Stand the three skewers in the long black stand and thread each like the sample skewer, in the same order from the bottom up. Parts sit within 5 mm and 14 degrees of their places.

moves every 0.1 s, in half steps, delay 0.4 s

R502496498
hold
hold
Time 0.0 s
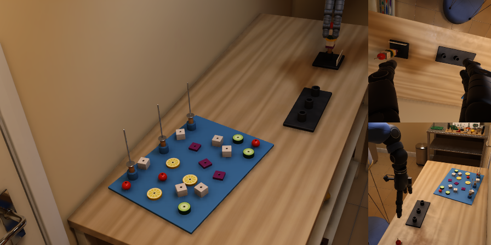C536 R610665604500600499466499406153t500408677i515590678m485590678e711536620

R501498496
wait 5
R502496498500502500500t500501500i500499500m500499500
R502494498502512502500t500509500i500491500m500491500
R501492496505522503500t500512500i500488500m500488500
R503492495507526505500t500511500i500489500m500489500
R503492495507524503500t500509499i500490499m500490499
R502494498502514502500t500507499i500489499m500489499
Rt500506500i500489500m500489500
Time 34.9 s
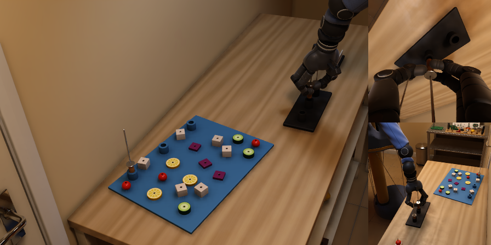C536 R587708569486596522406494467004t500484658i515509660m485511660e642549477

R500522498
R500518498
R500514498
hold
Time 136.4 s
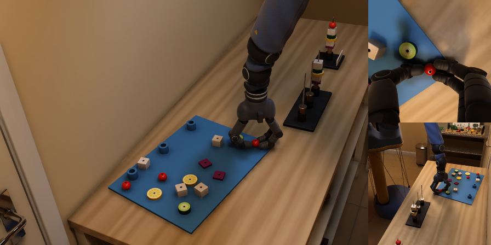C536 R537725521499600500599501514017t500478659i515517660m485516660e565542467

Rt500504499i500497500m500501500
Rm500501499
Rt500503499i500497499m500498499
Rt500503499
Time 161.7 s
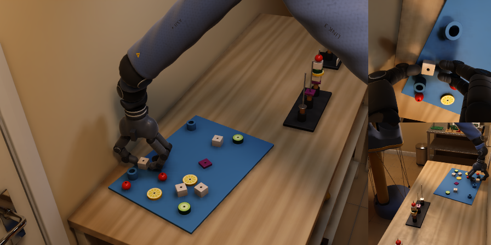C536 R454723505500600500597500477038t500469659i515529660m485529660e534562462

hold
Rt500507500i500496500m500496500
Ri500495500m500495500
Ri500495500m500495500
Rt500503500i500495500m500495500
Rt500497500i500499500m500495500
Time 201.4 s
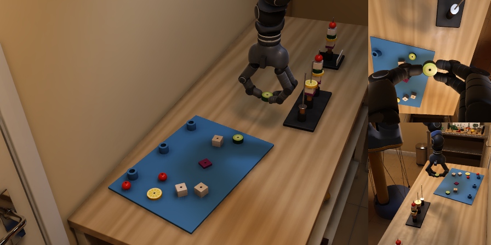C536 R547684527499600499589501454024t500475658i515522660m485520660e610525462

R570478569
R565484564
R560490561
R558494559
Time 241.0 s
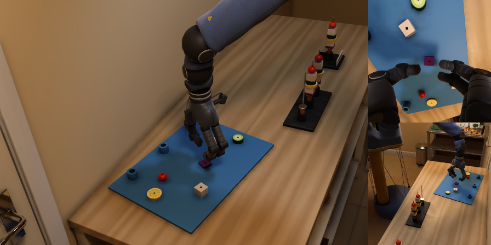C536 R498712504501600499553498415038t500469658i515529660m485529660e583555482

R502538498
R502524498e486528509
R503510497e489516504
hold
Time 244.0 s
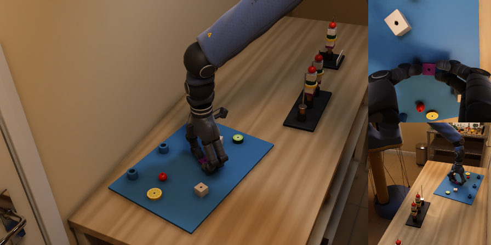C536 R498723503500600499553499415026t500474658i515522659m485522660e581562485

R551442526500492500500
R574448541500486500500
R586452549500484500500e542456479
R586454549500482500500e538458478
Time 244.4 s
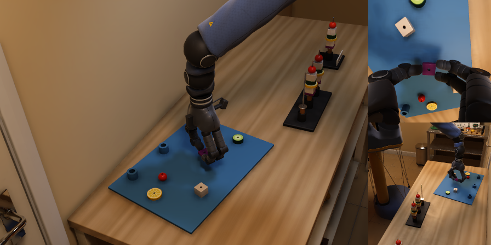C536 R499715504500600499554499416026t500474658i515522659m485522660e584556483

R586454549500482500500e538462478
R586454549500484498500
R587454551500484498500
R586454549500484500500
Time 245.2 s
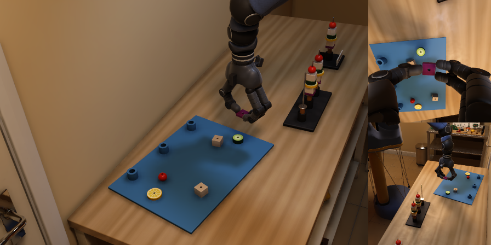C536 R528696521500600499569499428026t500474658i515522659m485522660e603536472

R588454549502484500500
R586456549502484500500
R584462548502486498500
R581472544500486498500
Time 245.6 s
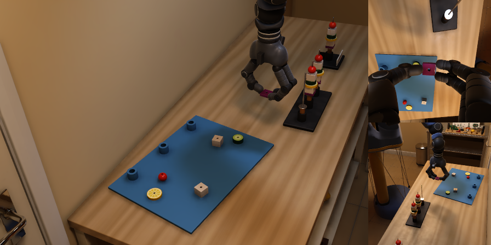C536 R548685534500600499579500438026t500474658i515522660m485522660e612529466

R570484540500490500500
R558498533500492500500
R537510519
R516514507
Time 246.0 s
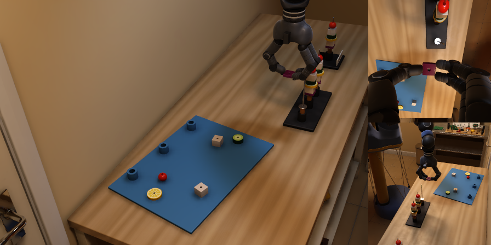C536 R566677544500600500585500448026t500474658i515522660m485522660e617524461

R504508499
R502502498502500500500
hold
hold
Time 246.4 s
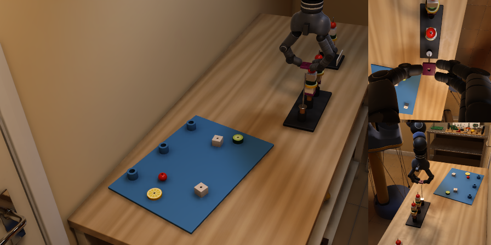C536 R578676552500600499589500454026t500474658i515522660m485522660e619525462

hold
hold
hold
R499498496
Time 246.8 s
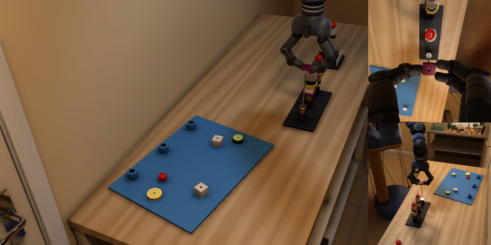C536 R579678552500600500589500454026t500474658i515522660m485522660e620525462

hold
hold
hold
hold
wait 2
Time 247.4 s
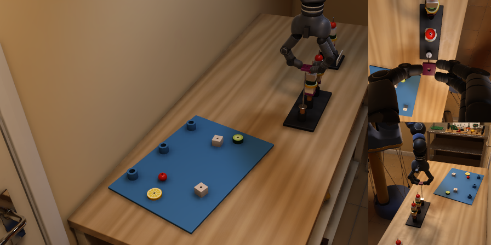C536 R579678552500600500589500454026t500474658i515522660m485522660e619525462

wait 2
R500500498
R497504497
R497506495
R499506494
R499506494
R499506496
R499506496
R501508496
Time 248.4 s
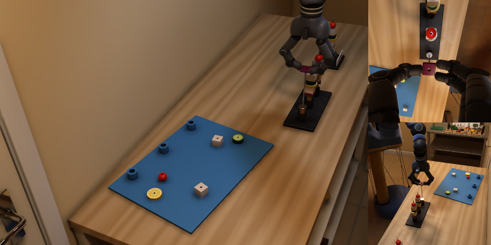C536 R578679552500600500589500453026t500474658i515522660m485522660e619526463

R502514498
R502522502
R502540502
R502556500
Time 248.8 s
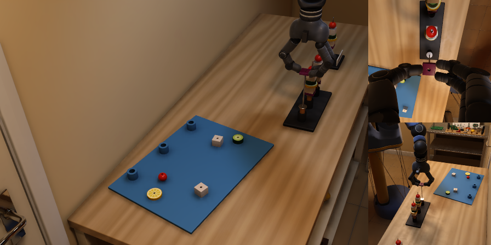C536 R578681551500600500589500454026t500474658i515522660m485522660e619527464

R502572498
R502578498
R501568496
R502548498
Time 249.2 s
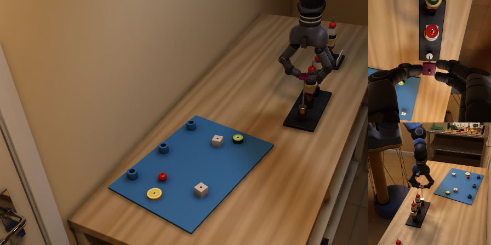C536 R578687551500600500589500454026t500474658i515522660m485522660e619530467

R502522498
hold
hold
hold
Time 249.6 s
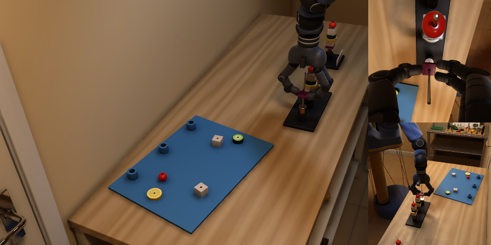C536 R578702551500600500589500454026t500474658i515522660m485522660e617539474

R502498498t500502499
R502500498t500501500i500499500m500499500
Rt500499500i500501500m500501500
Rt500498500i500502500m500502500
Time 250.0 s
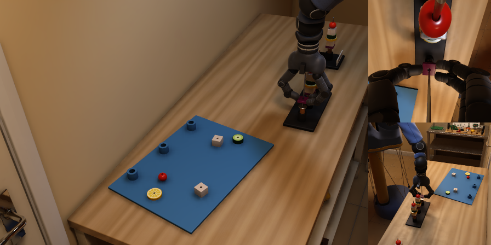C536 R578706551500600500589500454026t500474658i515522660m485522660e617541475

Rt500496500i500504500m500504500
Rt500495500i500505500m500505500
Rt500497500i500505500m500505500
R500498500i500504500
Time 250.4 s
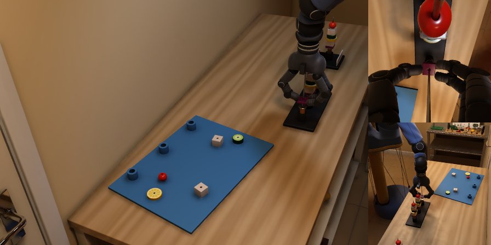C536 R578707551500600500589500454027t500474659i515522660m485523660e617541476

hold
R502494498
R502478498
R502458498
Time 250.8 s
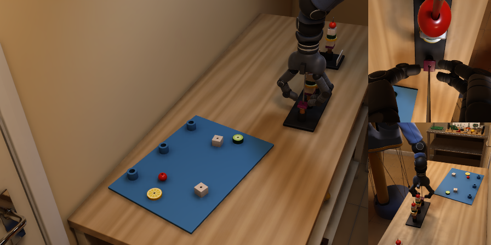C536 R578707551500600500589500453036t500469659i515527660m485527660e617541476

R502428498
R501406496
R501390496
R494394491
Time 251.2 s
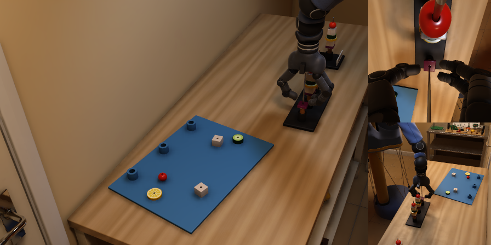C536 R578705551500600500589500453038t500469659i515529660m485529660e617540475

R469424470498504500500
R441462445498508500500
R423496428500510500500
R421514427500510500500
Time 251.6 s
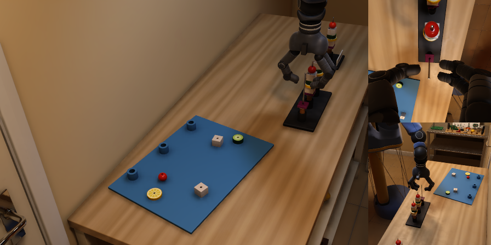C536 R578691551500600500589500453038t500469659i515530660m485529660e619530466

R423524424498510500500
R425524424498510500500
R425524424500510500500
R425524424500510500500
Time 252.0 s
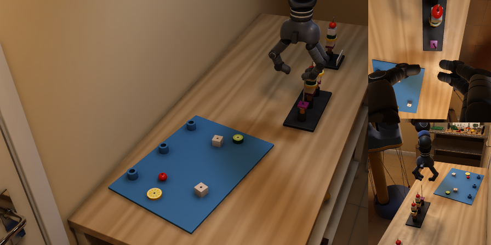C536 R567678541500600501586500449038t500469659i515530660m485529660e618523460

R423524424500510502500
R423526426500510502500
R425524426498510502500
R425524426498510500500
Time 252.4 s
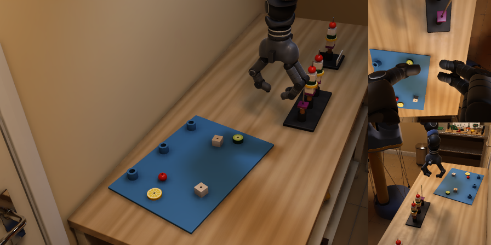C536 R551684526501600500582500443038t500469659i515530660m485529660e613524462

R425524426500508500500
R425526424500508500500e448532523
R425524424498510502500e446534524
R425524426498510502500
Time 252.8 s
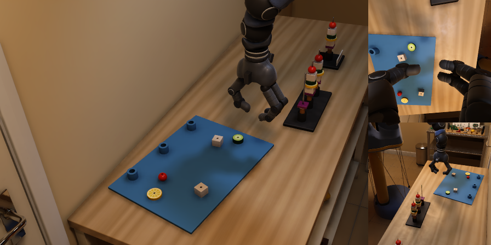C536 R534690510500600500577500437038t500469659i515530660m485529660e607528465

R423524426500510502500
R425526428500510502500
R435530434500508502500
R448534446
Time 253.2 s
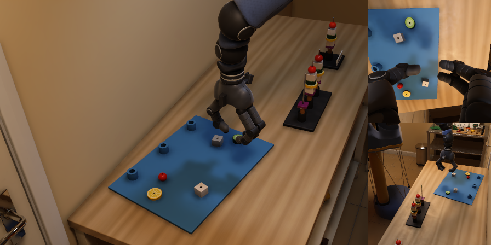C536 R517696495501600500573500432038t500469659i515530660m485529660e597533469

R461536459498502500500
R474536473
R488530484
R498524492e484524510
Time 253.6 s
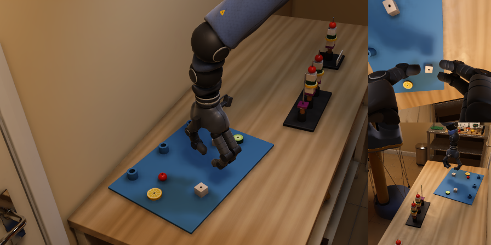C536 R503701482500600501568500427038t500469659i515530660m485529660e585541473

R501512496
R502502498500500502500
hold
hold
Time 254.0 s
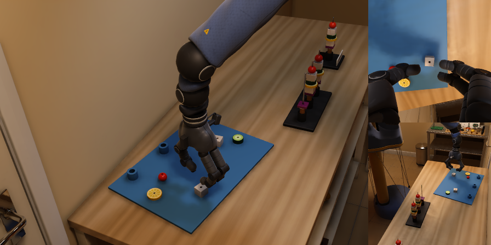C536 R495710474501600500567499426038t500469659i515530660m485529660e576548475

hold
hold
hold
hold
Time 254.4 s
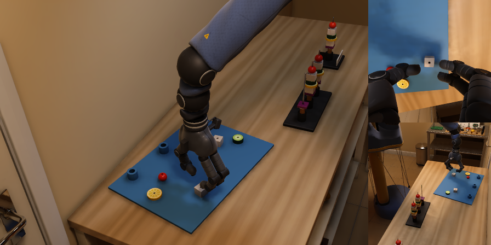C536 R495712474500600500567500426038t500469659i515530660m485529660e576549476

R504494499
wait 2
R502498498
R502508498
R502524498500498500500
R502538500
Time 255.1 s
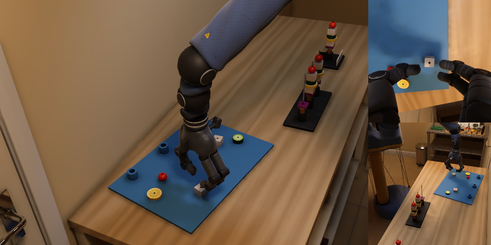C536 R495712474500600500567500426038t500469659i515530660m485529660e576548476

R502542500500498502500
R503538497
R503526497
R503514497
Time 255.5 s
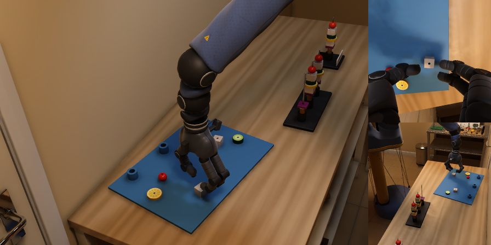C536 R495715474500600500568500426038t500469659i515530660m485529660e575550477

hold
R502498500
hold
hold
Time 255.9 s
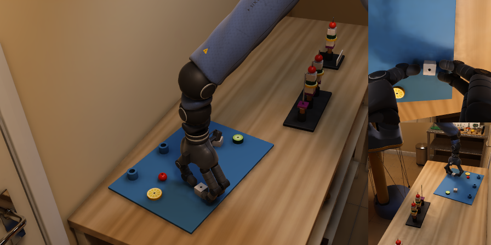C536 R495723474499600500568500427038t500469659i515530660m485529660e573556479

Rt500507500i500495500m500495500
hold
Ri500495500m500495500
Ri500495500m500495500
Rt500501500i500495500m500495500
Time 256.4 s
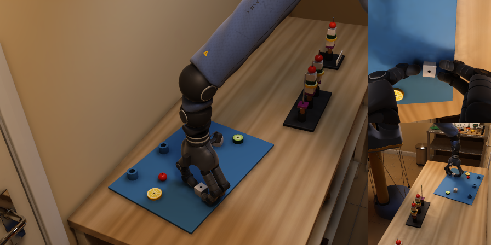C536 R495724474499600500568500427038t500469659i515529660m485529660e572557480

Rt500497500i500498500m500500499
Rt500499499i500499499m500500499
Rt500501498m500499499
hold
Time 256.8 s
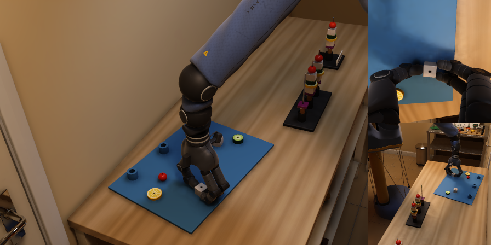C536 R495724474499600500568500427026t500475659i515524660m485523660e572557480

Rt500503499i500498499m500497499
hold
hold
R502492498m500498500
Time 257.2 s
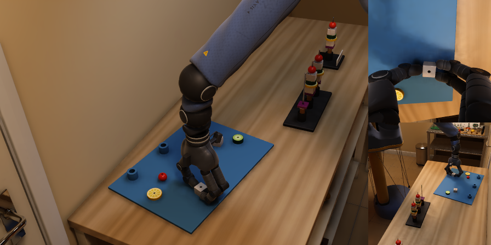C536 R495724474499600500568500427026t500474658i515523660m485523659e572557480

R502488498
R502482498
R503476497m500497499
R503466497e502482491
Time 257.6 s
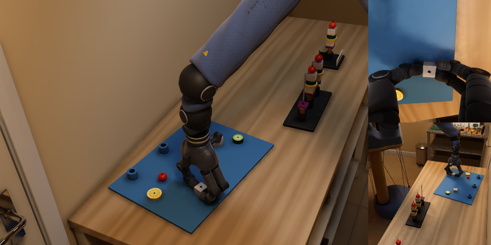C536 R495724474499600500568500427025t500475658i515522660m485522659e572557480

R504456499
R510444508500498500500
R525440519
R550444543500494498500
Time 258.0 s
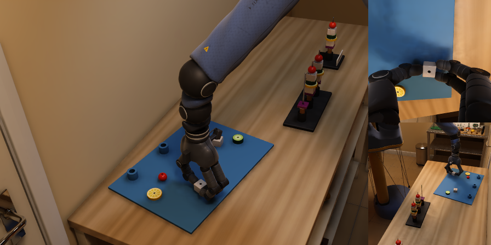C536 R495720474499600500568501427025t500475658i515522660m485522660e574555479

R571452563500492498500
R579456571500490500500e558462486
R579458571500490500500e553462481
R581458571502490500500e549466481
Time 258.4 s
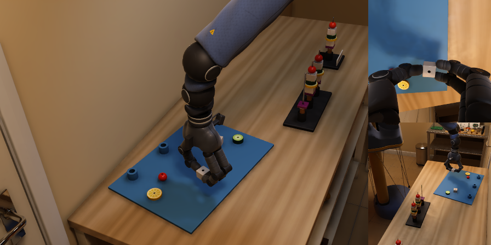C536 R498709477499600500569501428024t500475658i515522660m485521660e579547476

R581458571502492498500e547470482
R581456573500492498500e543472483
R581458573500490498500e539476483
R581460571500490500500e535478484
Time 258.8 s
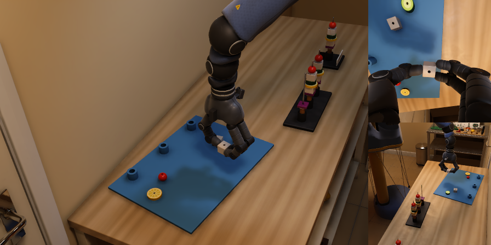C536 R514701492499600499574500433024t500475658i515522660m485521660e592537472

R581460571502490500500
R581458571502492500500
R581458571502492500500
R579458571500490500500
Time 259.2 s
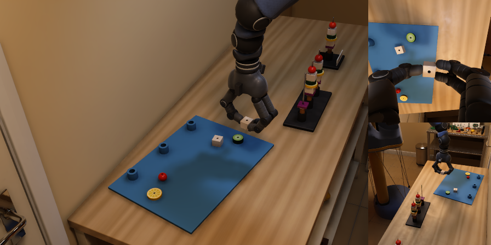C536 R531693508500600499579500439024t500475658i515522660m485521660e604530467

R579458573500490498500
R581458571502492498500
R581460571502492500500
R578464569502492500500
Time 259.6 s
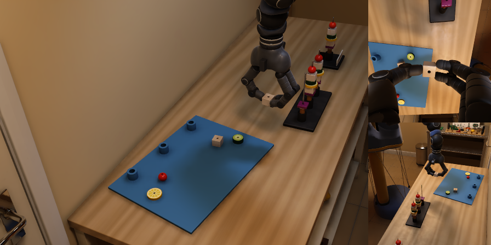C536 R548684524499600500583501444024t500475658i515522660m485521660e612525462

R575472566500492500500
R565484558500494500500
R555498548502496498500
R535510529
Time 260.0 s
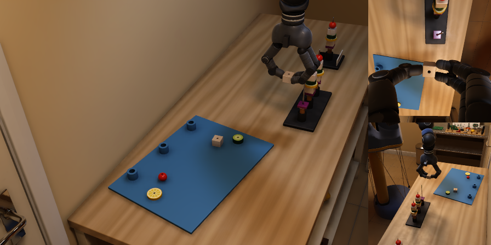C536 R562677537500600500586500449024t500475658i515522660m485521660e617522459

R515514511502498500500
R504508499
R502500498
hold
